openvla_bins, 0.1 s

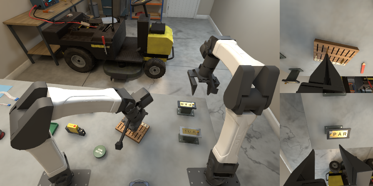R 305 1 693, -3 65 76, -100 1 -5, 75. L -30 179 655, 18 48 86, -85 -37 38, 1. Camera 646, 0 -69 -72

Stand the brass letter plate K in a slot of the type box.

128 128 128 128 128 128 255 128 128 128 128 127 128 0
